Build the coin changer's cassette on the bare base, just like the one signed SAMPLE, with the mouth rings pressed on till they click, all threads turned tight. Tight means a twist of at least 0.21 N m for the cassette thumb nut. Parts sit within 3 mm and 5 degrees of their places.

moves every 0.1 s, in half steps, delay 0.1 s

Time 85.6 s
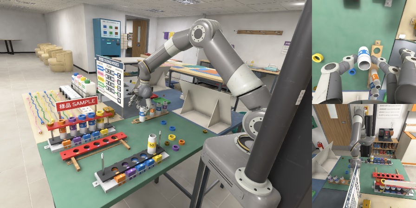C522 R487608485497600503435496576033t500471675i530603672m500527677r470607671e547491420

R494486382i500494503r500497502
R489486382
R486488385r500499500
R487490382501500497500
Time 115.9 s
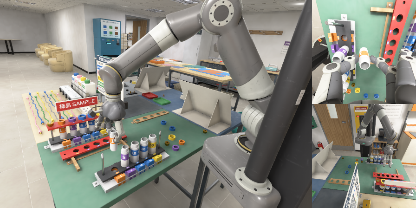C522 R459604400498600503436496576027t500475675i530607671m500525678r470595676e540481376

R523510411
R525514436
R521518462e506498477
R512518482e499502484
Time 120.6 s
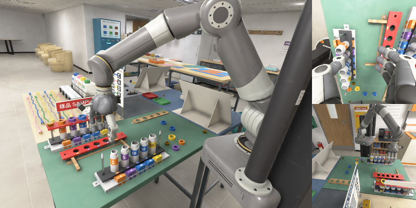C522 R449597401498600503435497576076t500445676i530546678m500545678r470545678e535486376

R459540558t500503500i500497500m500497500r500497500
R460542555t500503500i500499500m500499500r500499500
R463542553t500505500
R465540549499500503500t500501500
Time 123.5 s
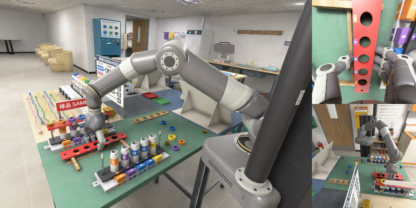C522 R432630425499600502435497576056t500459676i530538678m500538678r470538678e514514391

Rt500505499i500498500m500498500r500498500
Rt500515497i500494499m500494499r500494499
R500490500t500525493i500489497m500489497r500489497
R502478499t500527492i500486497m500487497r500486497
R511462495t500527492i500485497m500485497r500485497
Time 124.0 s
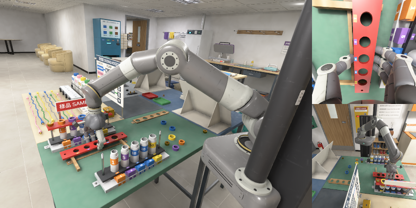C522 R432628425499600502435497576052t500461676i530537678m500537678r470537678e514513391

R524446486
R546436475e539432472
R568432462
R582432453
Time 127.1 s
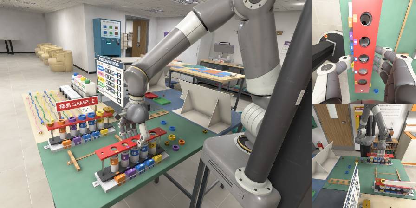C522 R483602397499600502435497576052t500461676i530537678m500537678r470536678e558471375

R500510500
R500510500
R500510500
R500510500
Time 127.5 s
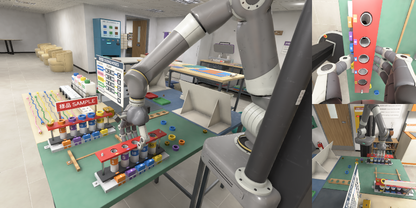C522 R483605397499600502435497576052t500461676i530537678m500537678r470536678e557471375

R500510500
R500510500
R500506500
R500502500
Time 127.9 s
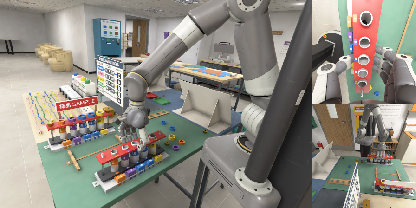C522 R483607397499600502435497576052t500461676i530537678m500536678r470536678e555472375

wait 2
Rt500523495i500489498m500487498r500489498
Rt500508501i500507503m500500502r500506503
Rt500483507i500546501m500524505r500545501
R500504500t500456504i500567492m500545502r500567492
Rt500451499i500573477m500548497r500574477
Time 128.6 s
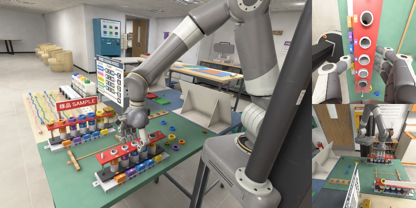C522 R484607397498600502435497576059t500460678i530549682m500543681r470549682e555472375

Rt500464495i500540482m500531495r500541482
Rt500480494i500519488r500519487
Rt500492497i500510492r500510492
Rt500494497
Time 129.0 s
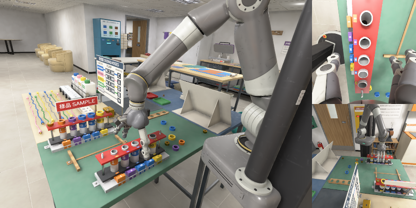C522 R483608397498600502435497576152t500413678i530617663m500589679r470617663e555472375

R503498501t500503498m500494499
R505494504t500509499i500502498m500489500
R510492508500498500500t500511499m500489499
R519490514500494500500t500510499m500489499
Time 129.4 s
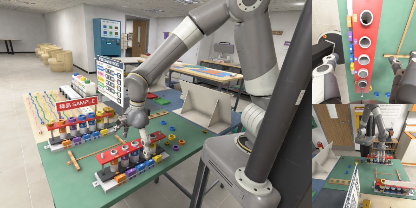C522 R484607397498600502435497576145t500414676i530624657m500583679r470625657e556472375

R529490522500492500500t500508500m500489500
R540492528499492498500t500506500m500488500
R548492536499490498500t500506500m500488500
R557494544500486500500t500507500m500488500
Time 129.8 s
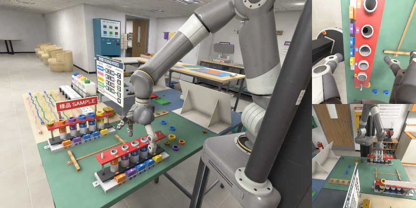C522 R490605402499600502431498573120t500425676i530624657m500569678r470625657e560470377

R566496550500484500500t500508500m500488500
R569500550501486497500t500508500m500488500
R567502551501486497500t500509500m500488500
R569504553500484500500t500509500m500488500
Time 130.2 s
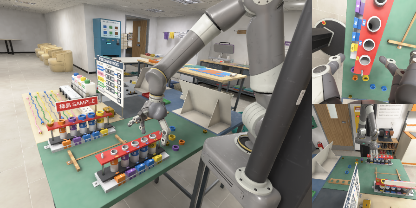C522 R504605412499600501424498564098t500433676i530624657m500554678r470625657e569467381

R570504552500484500500t500509500m500488500
R567504551501484497500t500510500m500488500
R567506551501486497500t500510500m500501500
R572510551499486498500t500509500
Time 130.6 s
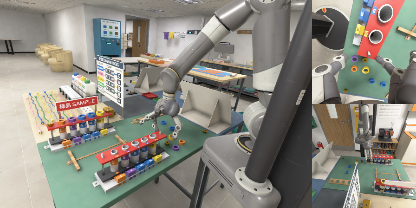C522 R519605424498600501416498554078t500443676i530624657m500544678r470625657e576465383

R570508552500484500500t500511500
R567508551501484497500t500512500
R567508551501484497500t500512500
R567510551502484499500t500512500
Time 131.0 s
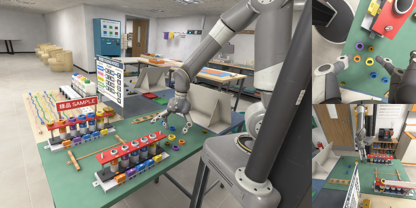C522 R534607436498600501410498543067t500455676i530624657m500545678r470625657e580465386

R567510551502486499500t500504499i500499501m500492499e497504514
R567510551499486498500t500503499i500501500m500498500
R567510551499484498500t500504499m500491500
R570512552502484499500t500503500i500500501m500496500
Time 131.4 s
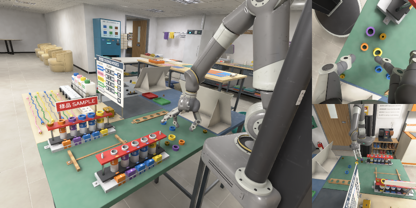C522 R551610449499600500405499531054t500464676i530625657m500541678r470625657e580466392

R569512550502484499500t500513497i500495504m500481496r500497503
R567512551501486497500t500502500i500499501m500496500r500499500
R566512552501486497500i500501499m500497501r500500499
R567514551502484499500t500504500i500503497m500493500r500499500
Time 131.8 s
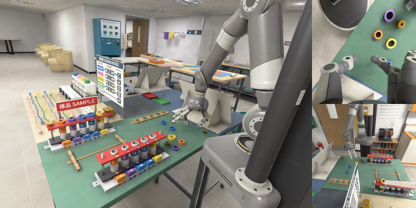C522 R564612459499600500402499520034t500471674i530620661m500529676r470623659e579467397

R566514550502484499500t500498501i500503497m500500501r500502499
R562514547502486499500i500504496m500501501
R557514544502488499500i500505496
R551512538500488500500m500501500
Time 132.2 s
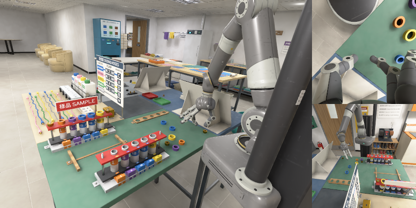C522 R579615470499600500400500508036t500470676i530621661m500529678r470625657e580470407

R541512530500490500500
R533514524502494499500i500501499
R523514516502496499500
R510512508
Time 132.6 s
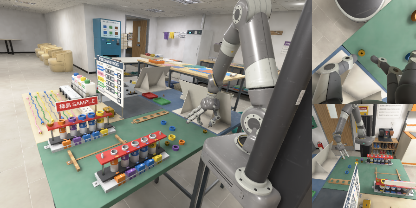C522 R589618478499600500400500501038t500468676i530625657m500530678r470624657e582473415

R502512503
R500508500
R500504500
hold
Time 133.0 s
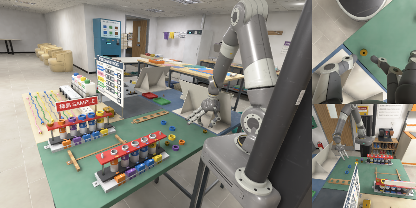C522 R590621479500600500400500500038t500468676i530625657m500530678r470624657e582475418

hold
hold
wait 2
R500514500e488508510
R500530500t500504500m500496500e487514523
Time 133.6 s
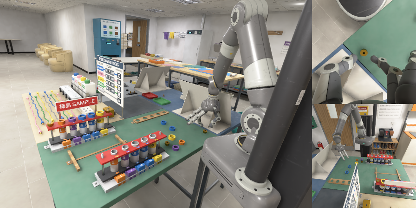C522 R590621479500600500400500500038t500468676i530625657m500530678r470624657e582475418

R498540501t500508500m500493500
R501542502t500504499i500498501m500495499
R500530500t500503500i500499500m500498500
R500514500t500505500i500501499m500495500
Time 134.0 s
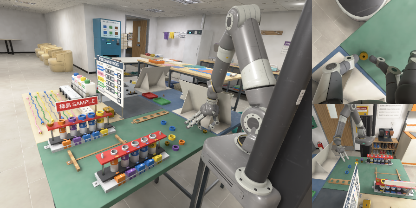C522 R590629479500600500400500500028t500473676i530624657m500524678r470624657e580479424

R500504500t500504500m500496500
Rt500501500m500495500
Rt500503499i500498502m500495498
Rt500507497i500493506m500488495r500496503
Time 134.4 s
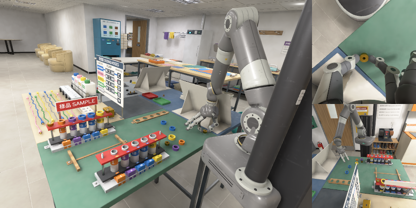C522 R590631479500600500400500500024t500475676i530625656m500522678r470624658e580479426

Rt500511496i500493506m500483493r500492507
R500490500t500511496i500492506m500484494r500490508
R499476498500498500500t500511496i500492506r500492506
R490458492500494500500i500492506r500494504
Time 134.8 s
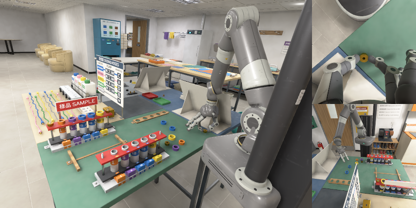C522 R590629479500600500400500500022t500476675i530617663m500521677r470614666e580479425

R479444483500490500500i500492505r500494504
R460434469500480500500i500492505r500494504
R440432453499470498500i500492505r500494504
R426440443499464498500i500492505
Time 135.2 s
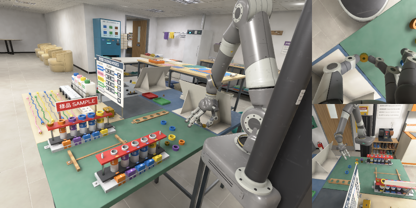C522 R583617474500600501401500487022t500476675i530607670m500521677r470607671e581472413

R419450439499460498500i500492505r500498501
R417458435497460499500
R414462435498458501500
R414468435498456501500r500498501
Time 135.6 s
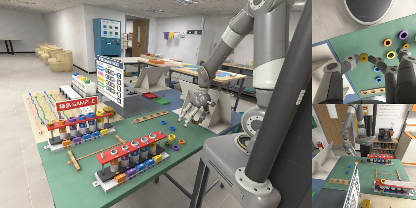C522 R565606460500600501409501458022t500476675i530599675m500521677r470604673e585466396

R413470433498456501500
R413474433498458501500
R412476431497458499500
R413478433497456499500r500498501
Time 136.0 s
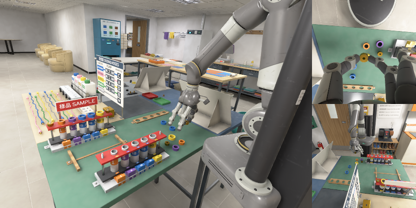C522 R546599445500600501428501430022t500476675i530598676m500521677r470602673e588464385

R413480433498456501500
R412482431498458501500
R412484431498456501500
R412486431498456501500
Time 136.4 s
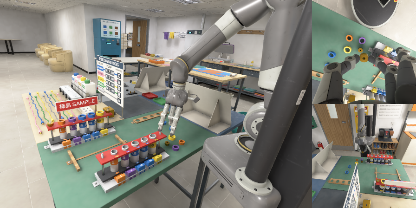C522 R527595429501600500456501410022t500476675i530598676m500521677r470601674e587463382

R411488434498456501500
R410490432498456501500
R412490431499456503500
R412490431499456503500
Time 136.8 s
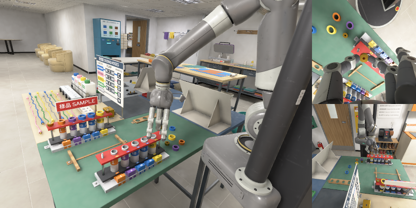C522 R507592414501600500489501401022t500476675i530598676m500521677r470601674e581464382

R412492431498456501500e450512500
R413494433498458501500
R412496431498456501500
R413498433498456501500
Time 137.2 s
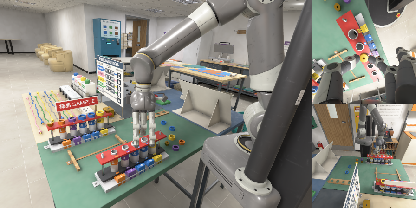C522 R487591398501600500522500403022t500476675i530598676m500521677r470601674e570467383

R413500433499456503500
R412502431499456503500
R417504435498460501500
R428508445498466501500
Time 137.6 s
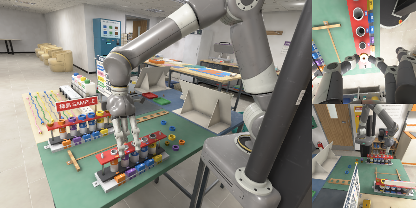C522 R468591383501600500554500416022t500476675i530598676m500521677r470601674e556473384

R441512455499470503500
R460514469499478503500
R476514482501488502500
R490512492
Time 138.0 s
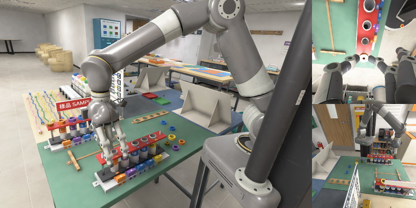C522 R456594374501600500570499428022t500476675i530598676m500521677r470601674e544479383

R498508497
hold
R501502502498500501500
hold
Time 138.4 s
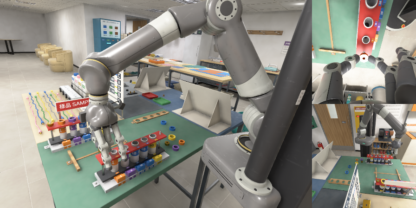C522 R455595373500600500570500429022t500476675i530598676m500521677r470601674e542480383

hold
hold
R500502500
R500504500
R501506502
